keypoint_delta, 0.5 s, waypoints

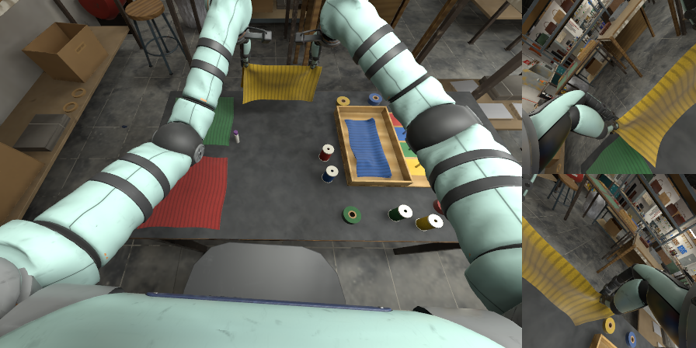R 151 364 541, 1 100 0, 5 0 100, 0, tips 14 38 102, 18 46 106, 2 40 104. L -48 364 552, 0 100 0, -5 0 -100, 0, tips 14 -38 103, 19 -45 106, 3 -36 103. Base. Camera 583, -1 90 44, 100 1 0

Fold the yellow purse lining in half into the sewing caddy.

R484500487495500498497500498t504528483i497475487m503491494 L484500496495501500497501500t504472482i496526486m501509494 B500500500
